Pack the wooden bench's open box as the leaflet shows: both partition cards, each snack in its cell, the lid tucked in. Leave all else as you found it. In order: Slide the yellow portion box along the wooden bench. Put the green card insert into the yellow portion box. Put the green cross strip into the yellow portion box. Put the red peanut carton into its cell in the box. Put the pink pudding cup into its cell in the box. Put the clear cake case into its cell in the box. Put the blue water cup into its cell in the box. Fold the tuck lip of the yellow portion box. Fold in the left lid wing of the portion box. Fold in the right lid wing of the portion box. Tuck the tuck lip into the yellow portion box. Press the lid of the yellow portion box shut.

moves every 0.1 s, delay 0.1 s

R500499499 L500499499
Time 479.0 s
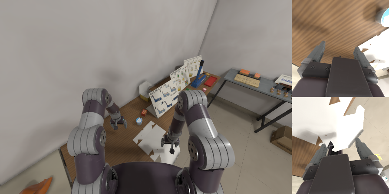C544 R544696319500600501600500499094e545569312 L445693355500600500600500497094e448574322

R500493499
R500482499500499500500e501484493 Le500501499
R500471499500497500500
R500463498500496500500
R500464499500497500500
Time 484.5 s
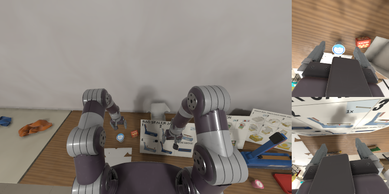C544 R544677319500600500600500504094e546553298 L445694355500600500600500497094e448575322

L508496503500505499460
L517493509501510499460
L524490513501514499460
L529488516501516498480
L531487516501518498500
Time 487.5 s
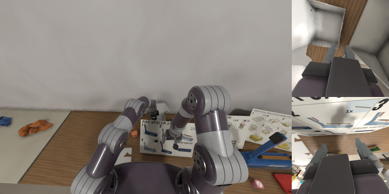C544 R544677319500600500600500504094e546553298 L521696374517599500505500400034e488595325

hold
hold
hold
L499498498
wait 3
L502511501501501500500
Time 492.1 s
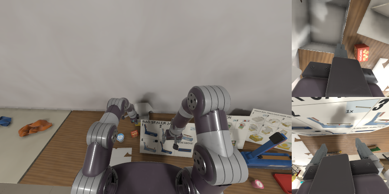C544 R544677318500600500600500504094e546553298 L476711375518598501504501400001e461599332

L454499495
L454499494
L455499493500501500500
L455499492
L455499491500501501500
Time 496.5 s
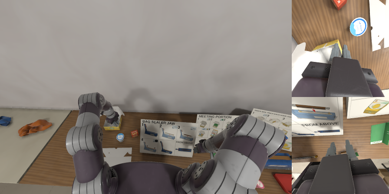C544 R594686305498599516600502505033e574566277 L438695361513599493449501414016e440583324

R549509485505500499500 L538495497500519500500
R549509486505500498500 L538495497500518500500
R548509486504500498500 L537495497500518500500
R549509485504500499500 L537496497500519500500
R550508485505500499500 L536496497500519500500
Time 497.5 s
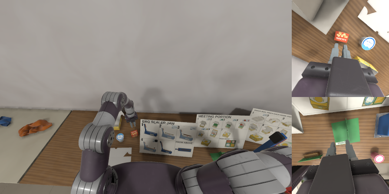C544 R645697291497595533600501507033e604587265 L473694358508597478407499463016e462584327

R509501496 L498502497497501498500
hold
hold
hold
hold
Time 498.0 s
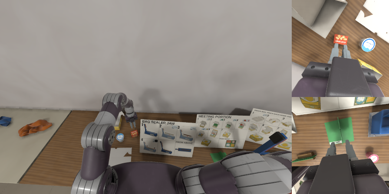C544 R651698289498594534600500506033e607591263 L473695357510595471406500465016e462587329

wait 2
R499498500 L498500499
hold
L498500500
hold
L499499499
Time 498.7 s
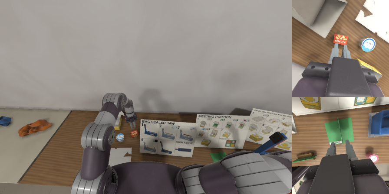C544 R651698289498594534600500506033e607591263 L472695357510595471406500465016e461587329

R499501499 L499499499500500500540
R500512502 L499499499500500500540
R501523505500499500500 L499501499500500500540
R502531508 L500512496500500500534
R501532509 L501524493
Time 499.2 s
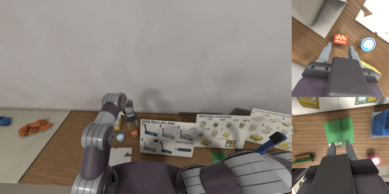C544 R651703290497594534600501506033e609595264 L472695357510595471406500465056e462588329

R500529509 L501532490
R499522508 L502533489
R499512504 L502529489500500499500
R499503501 L501523492
L500513495
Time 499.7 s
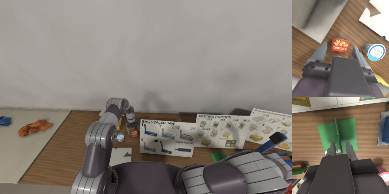C544 R651717294497594534600501507033e612607267 L474711352511595471406500466082e463598331

hold
L499499499
hold
hold
R499499499501500500466 L499500499500500500473
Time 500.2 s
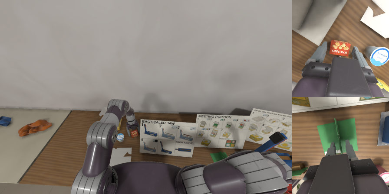C544 R652717295498594534600500507033e612607267 L474714351511595471406500465082e463601332

hold
hold
hold
hold
hold
R498486499 L499486499
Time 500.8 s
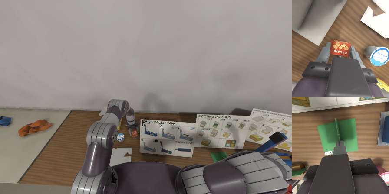C544 R652717295498594535600500507001e612607267 L474714351511595471406500465060e463601332

R495473499499500500500 L497472499500499501500
R484466498497500500500 L487463498501495502500
R472467498494500500500 L477461496501491503500
R462468498492500500500 L468462495501488504500
R456470499492500500500 L461467494500486505500
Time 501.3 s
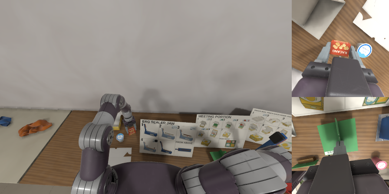C544 R643703294499596529600500506001e606593268 L467698351511596474410498457060e459588328

R455472498491500500500 L455477493501485505500
R454472497491501500500 L452488493501485506500
R454472497491501501500 L458498493501487505500
R454471498490500501500 L468503495501491504500
R455472498490500501500 L482503497501495502500
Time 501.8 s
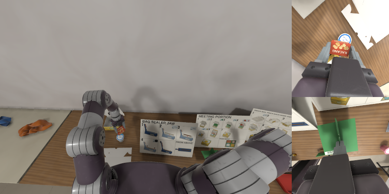C544 R620688294500599513600499505001e590573272 L446691348509597479424493435060e447577322

R457473497491501501500
R464477497493501501500e477474504 L499499498500500501500e500500499
R473483497495500501500
R485491498497500501500
hold
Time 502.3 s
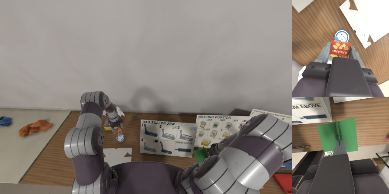C544 R602677293501600501600499504001e576559274 L443693347508597479426492433060e445579322

hold
hold
hold
hold
hold
hold
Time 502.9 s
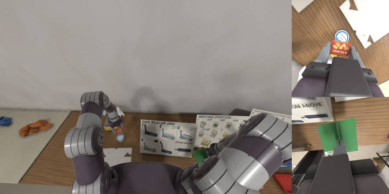C544 R601677293500600500600500504001e575558274 L443693347508597479426492433060e444579322

B498506500
B496517499
B493529498
B490540497
B488549497
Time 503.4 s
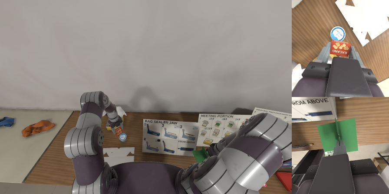C544 R600678293500600500600500504001e575558274 L442693347507597479426491433060e444579321

R498498499 B486557496
B485561496
B484563496
B485563496
B485560496
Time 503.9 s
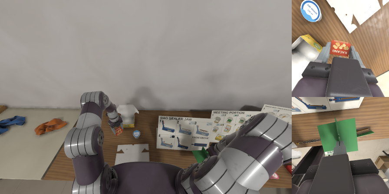C544 R601677293500600500600500504001e578558275 L443693347508597479426492433060e448579322

B487554497
B488547497
B491536498
B494525498
B497513499
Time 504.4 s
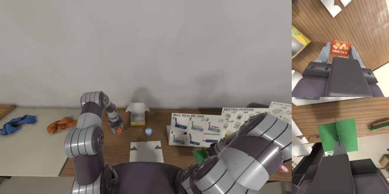C544 R602677293500600500600500504001e578558275 L444693347508597479426492433060e448579322

hold
hold
hold
hold
hold
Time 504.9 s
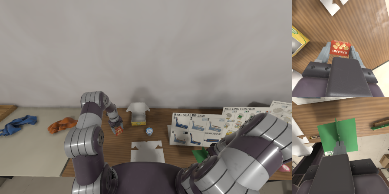C544 R601677293500600500600500504001e574558274 L443693347508597479426491433060e444579321

R486498505501500500500e497496505 L499499499500495501500e500500499
R473498512502500500500 L500499499500490501500
R462498518503500500500 L500499500501486502500
R455498521504500500500 L500500500501483502500
R452497523504500500500 L500499500501482502500
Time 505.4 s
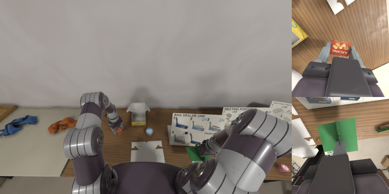C544 R589677299501600503600499504001e570557276 L443694347509598481438490422060e444579321

R450497523504500501500 L499499499501481502500
R451497523504500502500 L500499499501482503500
R451497524504500502500 L501499499500482503500
R452497524504500501500 L500499500500482503500
R451497524504500501500 L500499500501482502500
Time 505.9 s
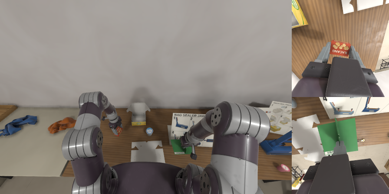C544 R563676312501600509600499503001e558554282 L443694347510598485469489406060e444578320

R450497524504499501500 L500499500501482502500
R449496524504499501500 L500499500501482502500
R449496524505500502500e473503506 L500499500501482503500e500499498
R448498523505500502500e474505507 L500499499501482503500
R450499524504500502500 L500499499501482502500
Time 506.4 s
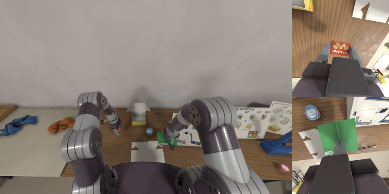C544 R538675325501599516600499504001e544554287 L443694348509599491503490400060e444577319

R451500526504500502500 L500499500500482502500
R454501529504499501500 L500498500500482503500
R457503531504499501500 L500499500501482503500
R460504534504500501500 L500499500501482502500
R461505538504500502500 L500499499501482502500
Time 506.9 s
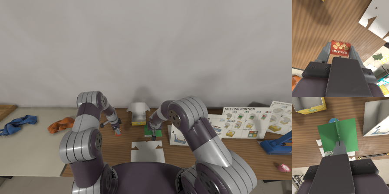C544 R513675341500597522600499504001e531560292 L443693348507600495537493407060e445575317

R464507540504500502500 L500499499501482503500
R467508543505500501500 L500499500500482503500
R470509545505499501500 L500499500500482503500
R473510546505499501500 L500499499501482502500
R475511547505500501500 L500499499501482502500
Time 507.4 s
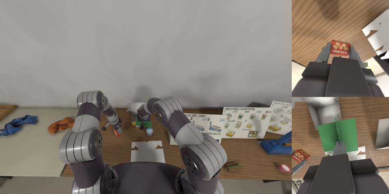C544 R495680363499596528600499504001e521572304 L443693348504600498566496425060e446574317

R476511545505500501500 L500499499500482503500
R480509538504500501500 L501499499500485502500
R485506528503500500500 L501499499501489502500
R493502515503500500500 L501498499501494501500
hold
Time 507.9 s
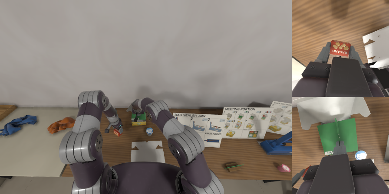C544 R484685382500594533600499503001e514588315 L443693348500600500584500445060e447573316

hold
hold
hold
R500500500
hold
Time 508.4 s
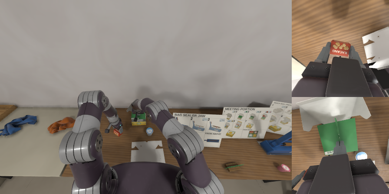C544 R484685383499594534600499504001e514589315 L443693348501600500584500446060e447573316

hold
L502498498
hold
hold
hold
R501508503500499501500
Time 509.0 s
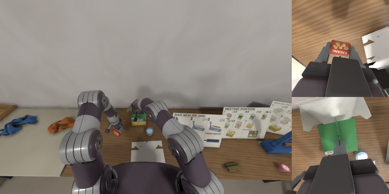C544 R484685383499594534600499504001e513589315 L443693348501600500584500446060e447573316

R501518506 L501499499
R502524508
R501525509
R501523506500499500500
R501521502
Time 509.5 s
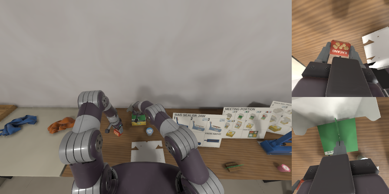C544 R484696387499594534600500505001e513598319 L443693348501600500584500446060e447573316

R502523500
R501526500
R501529499
R501529499
R501524499
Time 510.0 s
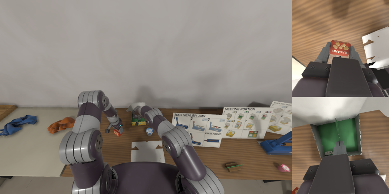C544 R484710388499594533600500505001e512610321 L443693348501600500584500446060e447573316

R502518500
R501508500
R501502499 L501499499
hold
hold
hold
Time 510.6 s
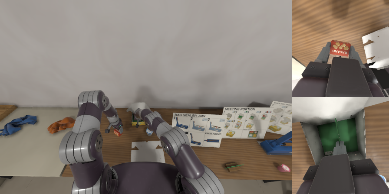C544 R484717388498594534600500505001e512618322 L443693348501600500584500446060e447573316

hold
hold
R502499498
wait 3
R501499499500500500519
hold
hold
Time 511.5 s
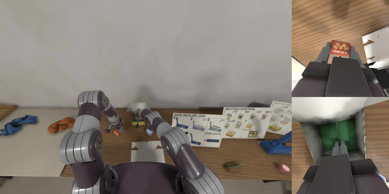C544 R484717388498594534600500505020e512618322 L443693348501600500584500446060e447573316

hold
R501493497
R502483493
R501473490
R501468487
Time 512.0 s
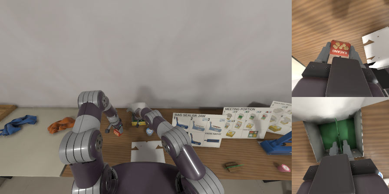C544 R485713386498594534600500505020e512614321 L443693348501600500584500446060e447573316

R502468488500501500500
R502472490
R501480494499502500500
R501490497
hold
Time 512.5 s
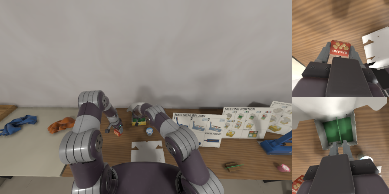C544 R485699382498594534600500503020e513599318 L443693348501600500584500446060e447573316

hold
hold
hold
B496498500
B485493501
B470487503
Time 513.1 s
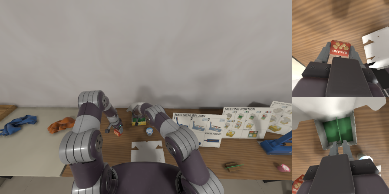C544 R485699382499594533600500503020e513599317 L443693348501600500584500446060e448573316

B459482504
B457480503
B462482503
B473488502
hold
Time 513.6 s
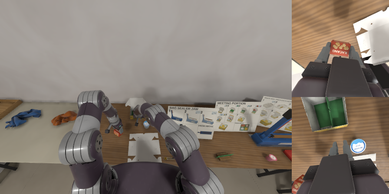C544 R484698383499594534600500503020e512598320 L443692349500600501584500446060e447573319

hold
hold
hold
hold
hold
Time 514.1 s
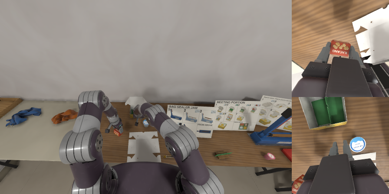C544 R485700381499594533600500503020e513599316 L443694348501600500584499446060e448573315

hold
hold
hold
hold
R514498492499503501514
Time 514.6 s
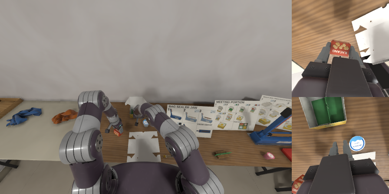C544 R485699382499594533600500503020e513599317 L443693348501600500584500446060e447573316

R529498486499507502500
R541498481498510503500
R547499478497512503500
R550499477497513503500
R551499476497513503500
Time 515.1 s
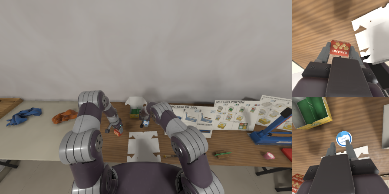C544 R500699375499595531599504490034e520591316 L443693348501600500584500446060e447573316

R551499476496513503500
R550499477496513502500
R550499477497513502500
R551499476497513503500
R551498476496513503500
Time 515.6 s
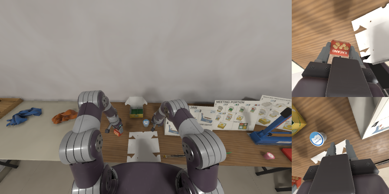C544 R527699363500597526594509467034e535583314 L443693348501600500584500446060e447573316

R550498477496513502500
R544499480497511502500
R540499482498510502500e527494501
R539499483497510502500
R544498481497511502500
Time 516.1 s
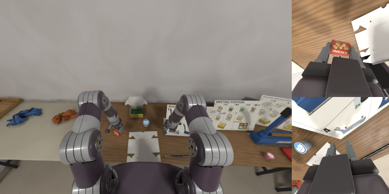C544 R550699352500598521584511447034e550577315 L443693348501600500584500446060e447573316

R549498478498512503500
R551499476497513502500
R550499476497513501500
R550500477497513501500
R551499476497513501500
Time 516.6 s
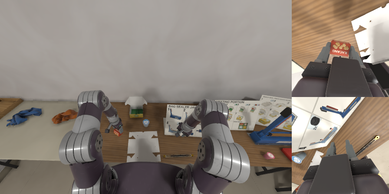C544 R575698342500599515570511429034e566577306 L443693348501600500584500446060e447573317

R550499476496513500500
R550499476496513500500
R550499476497513500500
R550499476497514500500
R550499476496514500500
